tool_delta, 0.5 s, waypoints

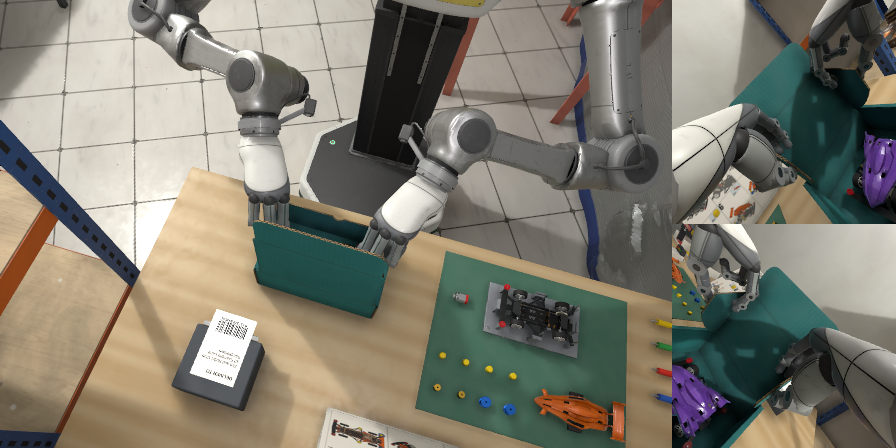R -60 719 331, -7 92 -40, 19 -38 -91, 27, tips 15 29 134, 26 72 136, 7 72 135, -11 43 72. L 117 718 280, -15 91 -38, 64 38 67, 28, tips 15 -28 134, 25 -72 135, 7 -72 135, -11 -44 71. Base. Camera 1747, 6 90 42, 100 -7 0

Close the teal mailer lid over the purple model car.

R481503469500510466530t497483500i500513500m499513500r500500500 L481497470500510535531t498518499i500486500m500486500r500500500 B500500500
